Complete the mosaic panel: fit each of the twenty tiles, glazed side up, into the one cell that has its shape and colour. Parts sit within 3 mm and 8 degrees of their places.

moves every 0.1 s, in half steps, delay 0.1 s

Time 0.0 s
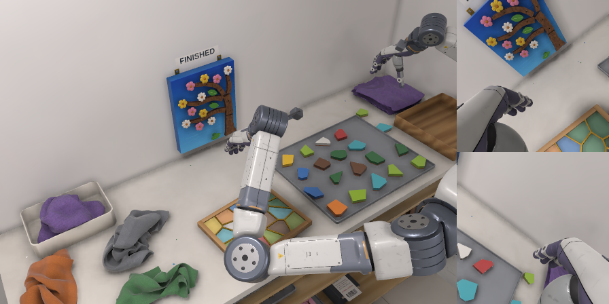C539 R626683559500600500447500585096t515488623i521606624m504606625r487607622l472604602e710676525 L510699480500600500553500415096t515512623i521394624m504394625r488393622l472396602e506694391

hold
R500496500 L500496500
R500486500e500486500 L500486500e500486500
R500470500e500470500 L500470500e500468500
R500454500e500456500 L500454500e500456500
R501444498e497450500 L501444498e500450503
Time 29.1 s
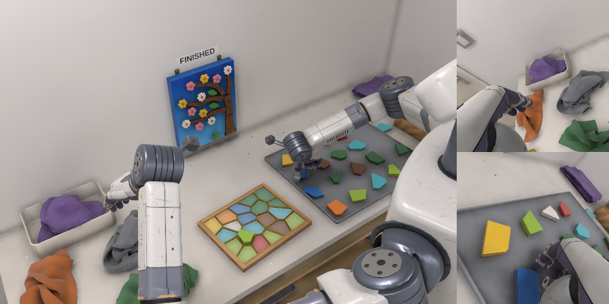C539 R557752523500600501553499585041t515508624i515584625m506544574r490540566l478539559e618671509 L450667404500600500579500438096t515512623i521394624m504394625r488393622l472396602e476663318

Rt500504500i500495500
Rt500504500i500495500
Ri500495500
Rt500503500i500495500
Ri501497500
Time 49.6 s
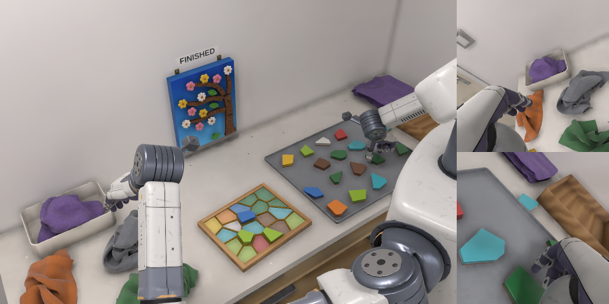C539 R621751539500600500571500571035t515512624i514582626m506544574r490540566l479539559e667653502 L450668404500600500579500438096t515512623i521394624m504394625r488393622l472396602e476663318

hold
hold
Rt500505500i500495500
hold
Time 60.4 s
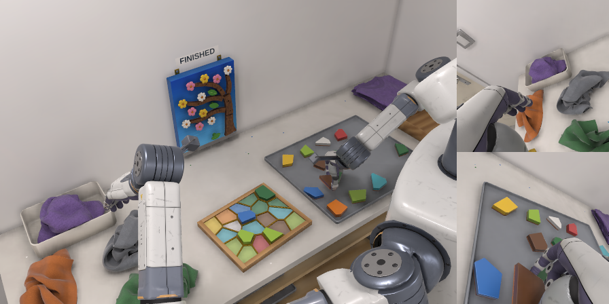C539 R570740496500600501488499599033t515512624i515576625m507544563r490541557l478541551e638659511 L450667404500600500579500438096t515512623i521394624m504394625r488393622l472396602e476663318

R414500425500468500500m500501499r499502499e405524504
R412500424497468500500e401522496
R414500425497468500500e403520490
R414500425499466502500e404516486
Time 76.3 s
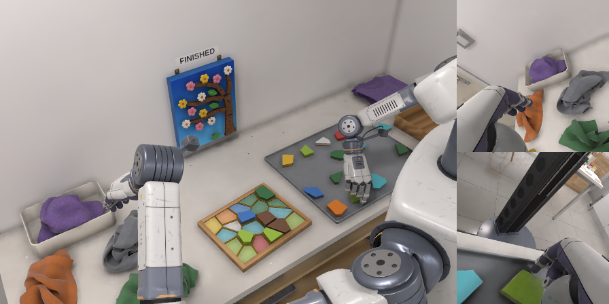C539 R597752494500600500510500401035t515512624i515581626m507543574r490540566l478539560e654655508 L450668404500600500579500438096t515512623i521394624m504394625r488393622l472396602e476663318

R500500500
Rt500505500i500495500
hold
Rt500505500i500495500
Rt500504500i500494500
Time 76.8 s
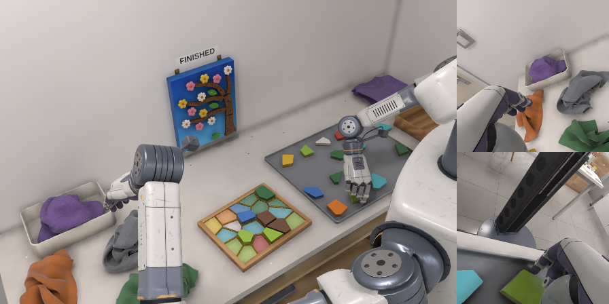C539 R597752494500600500510500401029t515516624i515577626m507543574r490540566l478539560e654655508 L450668404500600500579500438096t515512623i521394624m504394625r488393622l472396602e476663318

Rt500504500i500494500
Rt500499500i500498500
Rt500504499i501495499l501501499
Rt501509498i502491498m500500497r500500497l501501498
Rt501513498i502488498l501500497
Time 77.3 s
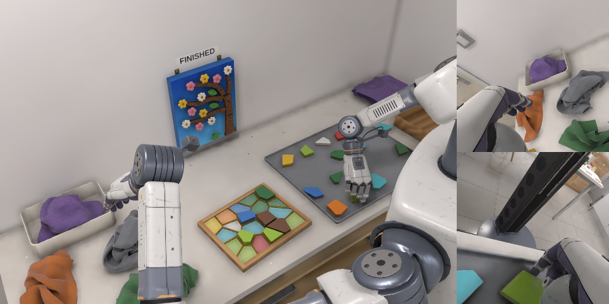C539 R597752494500600500510500401027t515517624i515574626m507543574r490540566l479539559e654655508 L450668404500600500579500438096t515512623i521394624m504394625r488393622l472396602e476663318

Ri501489498m500500497r500500497l501500497
R500494500m500500497r500500497
R500482500i501488498m500500497r500500497l501500498
R498472499500504500500t501512498m500500497l500500498
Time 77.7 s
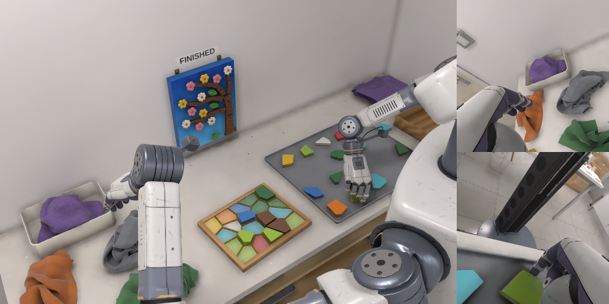C539 R597751494500600500510500401025t515518624i515573625m507544570r490540562l479539556e654655508 L450668404500600500579500438096t515512623i521394624m504394625r488393622l472396602e476663318

R495468496500512500500m500500497r500500497l500500498
R491468495500524500500
R485472493500534500500m500500497r500501497l500501498e521482493
R479476491500538500500e522486492
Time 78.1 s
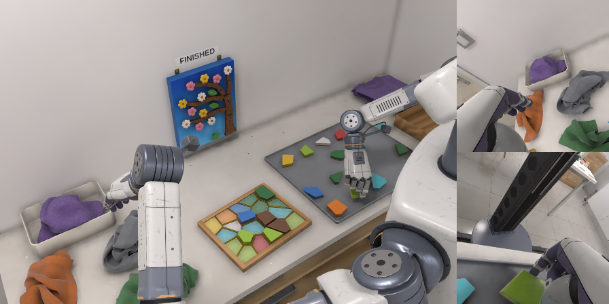C539 R595745494500600500499500400025t515518624i515573626m507544566r490540559l479539554e659652506 L450668404500600500579500438096t515512623i521394624m504394625r488393622l472396602e476663318

R474480487500538500500e515492494
R473486486497540500500m500501498r500501499l500501499
R471488488499540502500
R470492487500540500500
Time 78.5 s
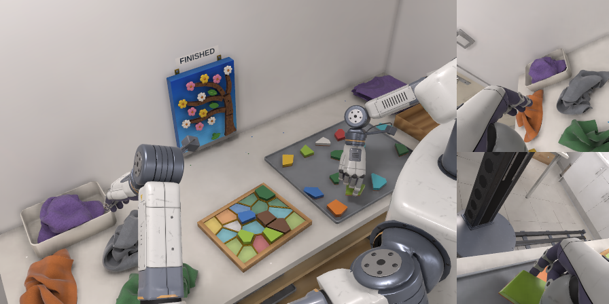C539 R590741491500600499472500404026t515518624i515573626m507544563r490541557l478541552e662651505 L450668404500600500579500438096t515512623i521394624m504394625r488393622l472396602e476663318

R470492487500540500500r500501499l500501499
R470496487500540500500
R468496485502540501500
R470498484500538500500
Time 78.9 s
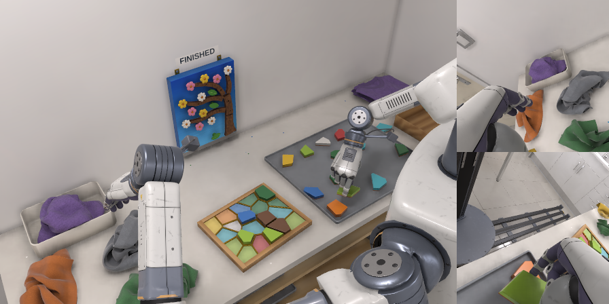C539 R584740489500600500446500416026t515518624i515573626m507545563r490542556l478542551e664651504 L450668404500600500579500438096t515512623i521394624m504394625r488393622l472396602e476663318

R470500487500538500500
R470500487500540500500
R470500487502540501500
R468500485502540501500
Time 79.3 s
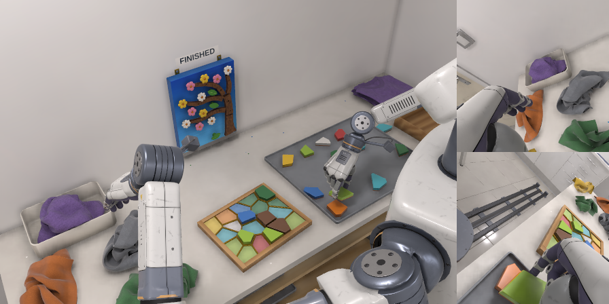C539 R578740486501600500425500434026t515518624i515573626m507545563r490542556l478542551e664651504 L450668404500600500579500438096t515512623i521394624m504394625r488393622l472396602e476663318

R470500487500540500500
R470500487500540500500
R470500484500540500500
R470498484500540500500
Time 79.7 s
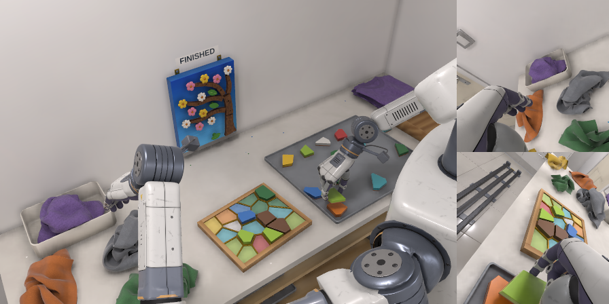C539 R572740483500600500410501457026t515518624i515573626m507545563r490542556l478542551e662652505 L450668404500600500579500438096t515512623i521394624m504394625r488393622l472396602e476663318

R468498485500540500500e480504510
R470500487500540500500
R468500485500540500500
R468500485500542500500
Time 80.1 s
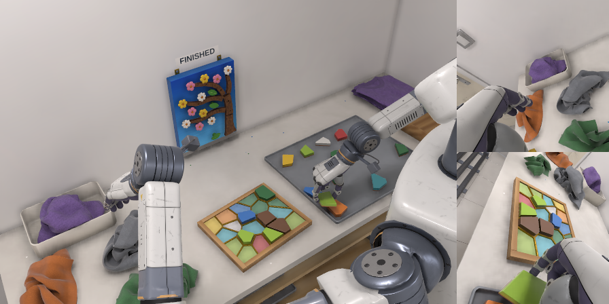C539 R565740480501600500402501483026t515518624i515573626m507545563r490542556l478542551e658654507 L450668404500600500579500438096t515512623i521394624m504394625r488393622l472396602e476663318

R467498487502540501500
R467500487502540501500
R469500488502542501500
R470500487499542502500
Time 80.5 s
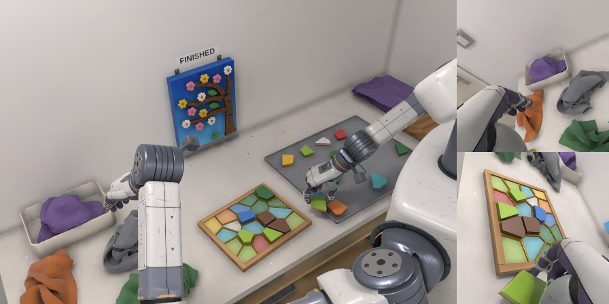C539 R559740477501600500401501511026t515518624i515573626m507545563r490542556l478542551e651660508 L450667404500600500579500438096t515512623i521394624m504394625r488393622l472396602e476663318

R468500485499540502500
R468500485500540500500
R468500485500540500500e436534504
R468502485500540500500
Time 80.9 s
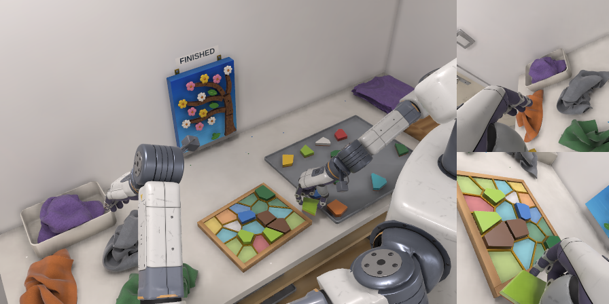C539 R553740474500600500408500538026t515518624i515573626m507545563r490542556l478542551e641667509 L450667404500600500579500438096t515512623i521394624m504394625r488393622l472396602e476663318

R469504488502540501500
R470506487501540498500
R471508485501540498500
R473512486500536500500
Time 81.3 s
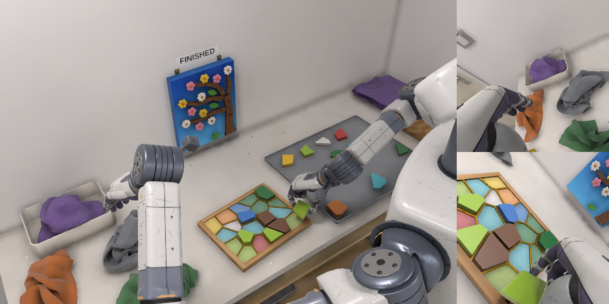C539 R546741471500600500422500563026t515518624i515573626m507545563r490542556l478542551e627676508 L450668404500600500579500438096t515512623i521394624m504394625r488393622l472396602e476663318

R479518488500528500500
R485516493500520500500
hold
hold
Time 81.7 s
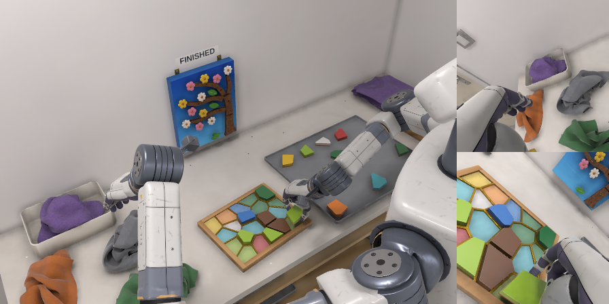C539 R542744469500600500435500576026t515518624i515573626m507545563r490542556l478542551e621681505 L450668404500600500579500438096t515512623i521394624m504394625r488393622l472396602e476663318

hold
hold
R499512502501500498500e494498501
R498522503t502512499r499501500
R499524502
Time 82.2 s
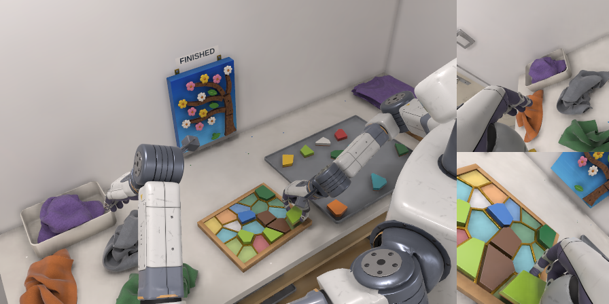C539 R542745470500600500435500576026t515518624i515573626m507545563r490542556l478542551e620681505 L450667404500600500579500438096t515512623i521394624m504394625r488393622l472396602e476663318

R500518500t501509499i500491498r500501500
R500508500t500503499i500497499r501500500
Rt499499499i500501500
R500500500t499497499i501503500r500499500
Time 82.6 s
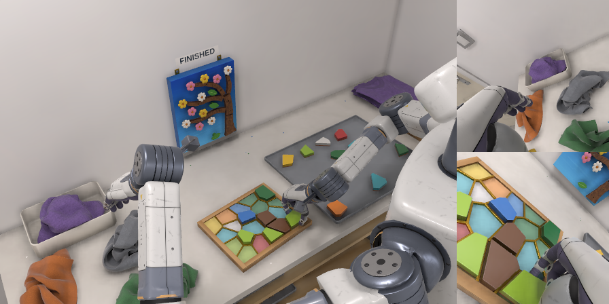C539 R542748470500600500435500576027t516517624i515574625m507545563r490543556l478542551e620682505 L450668404500600500579500438096t515512623i521394624m504394625r488393622l472396602e476663318

Rt499496500i500505500
Ri500504500
Rt500499500i500503500m500499504r500499502l500499501
Rm500499506r500499504l501498505
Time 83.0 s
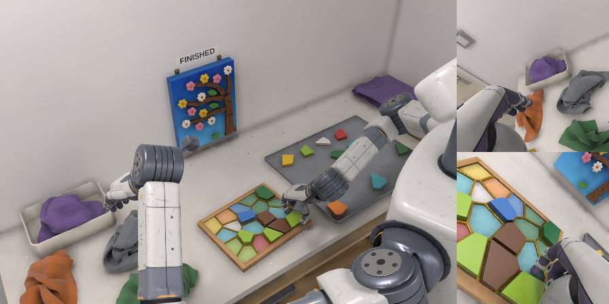C539 R542748470500600500435500576033t515513624i515579625m507545563r490542556l478542551e620682505 L450668404500600500579500438096t515512623i521394624m504394625r488393622l472396602e476663318

R500498500m500500506l500499503
R500488500m500500506r500499506l501498505
R504476501t500500501m500500505l501499504
R522464507m500500504r500499504
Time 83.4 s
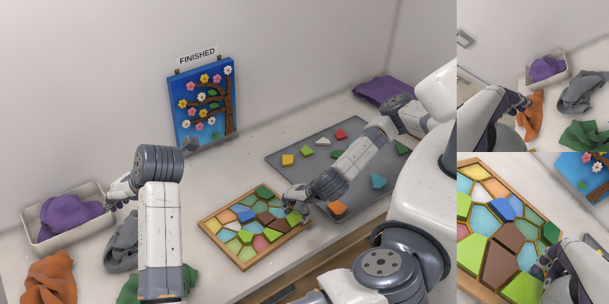C539 R542747470500600500435500576032t515514624i515579625m507544571r490540562l478540556e620681505 L450668404500600500579500438096t515512623i521394624m504394625r488393622l472396602e476663318

R543460516t500495500i500505500
R571470525t500495500r500500502l500500502
R592484531e600454512
R605496534500502500500e614450503
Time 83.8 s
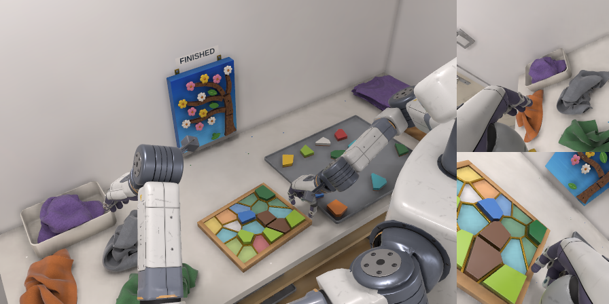C539 R553740474500600501435500576039t515510624i515584625m507544574r490540565l479539559e635674508 L450668404500600500579500438096t515512623i521394624m504394625r488393622l472396602e476663318

R603502534e613446495
R592512529
R577518525
R552524518
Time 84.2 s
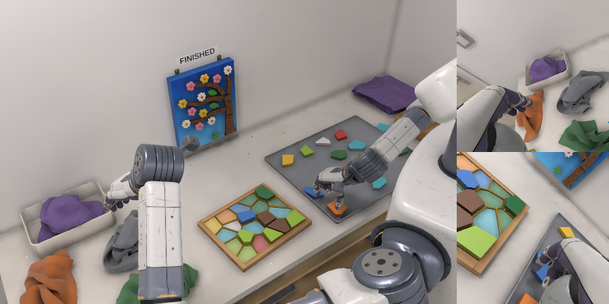C539 R572741480500600501436500577040t515509624i515584625m507544574r490540566l479539560e655665506 L450667404500600500579500438096t515512623i521394624m504394625r488393622l472396602e476663318

R527524511
R508516503
hold
hold
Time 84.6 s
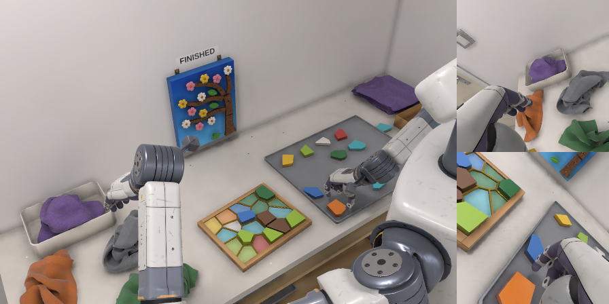C539 R578745482500600500435500576040t515509624i515584625m507544574r490540566l479539560e658664505 L450668404500600500579500438096t515512623i521394624m504394625r488393622l472396602e476663318

hold
R497508498508498509500
R493516492516498515500
R496520492513500513500
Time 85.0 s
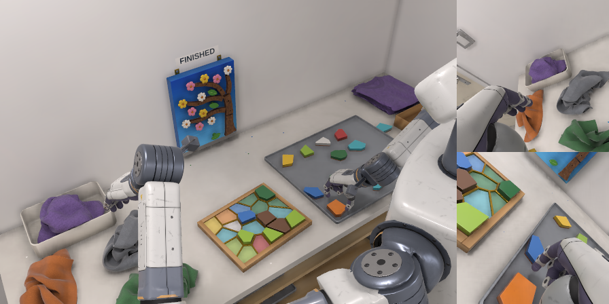C539 R577746481495600506435493576040t515509624i515584625m507544574r490540566l479539560e658666504 L450668404500600500579500438096t515512623i521394624m504394625r488393622l472396602e476663318

R498516496
R499512502
R496506505
R494502511
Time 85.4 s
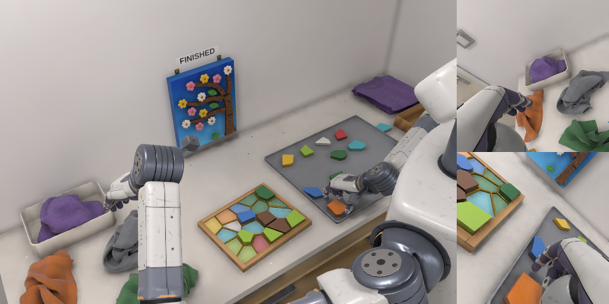C539 R576749481493599508436489576040t515509624i515584625m507544574r490540566l479539560e657669504 L450667404500600500579500438096t515512623i521394624m504394625r488393622l472396602e476663318

R492500514
R490500515
R490502515
R493502512
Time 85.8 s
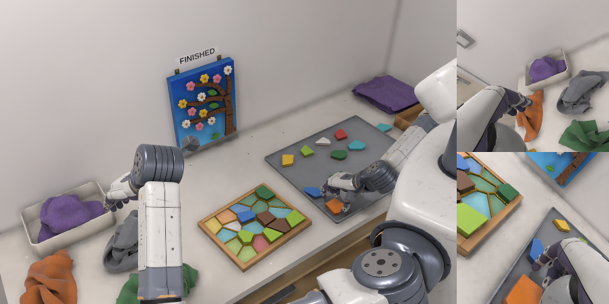C539 R574749484493599508436489576040t515509624i515584625m507544574r490540566l479539560e656668504 L450668404500600500579500438096t515512623i521394624m504394625r488393622l472396602e476663318

R494500508
R498492503
R500484500498500499500
R504482501493500492500
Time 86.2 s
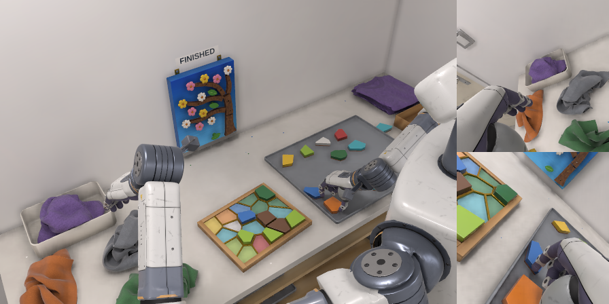C539 R574748485493599508436490576040t515509624i515584625m507544574r490540566l479539560e657667504 L450668404500600500579500438096t515512623i521394624m504394625r488393622l472396602e476663318

R506484502487500487500
R506486502487498490500
R504490501492500494500
hold
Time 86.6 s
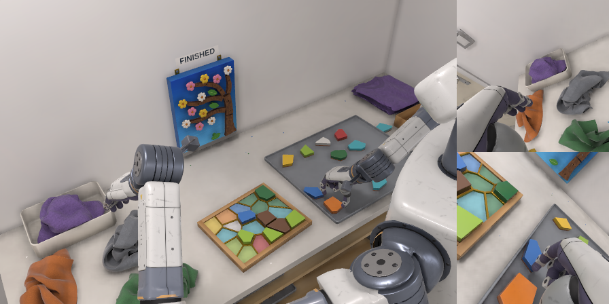C539 R575745485499600500435499576040t515509624i515584625m507544574r490540566l479539560e658664505 L450668404500600500579500438096t515512623i521394624m504394625r488393622l472396602e476663318

hold
hold
R502518501500504500500
R503534500500506500500
